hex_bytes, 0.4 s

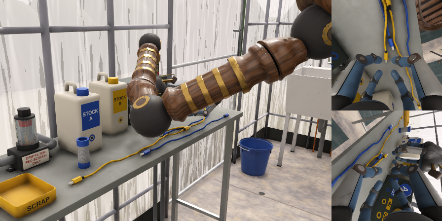R 87 360 1254, -82 46 -34, -57 -61 55, 43, tips 0 -31 179, 32 0 179, 1 31 178, -31 0 179. L -57 385 1164, -1 100 1, 97 1 -24, 44, tips 0 32 179, 32 0 179, 0 -32 179, -32 0 179. Base. Camera 462, 1 29 96, 100 -2 0

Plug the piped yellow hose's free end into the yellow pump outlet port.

8127CE86C7E78567AFC76800800800800800800800800800800800800800800800800800800C55800800800800800800800800800800800800800800800
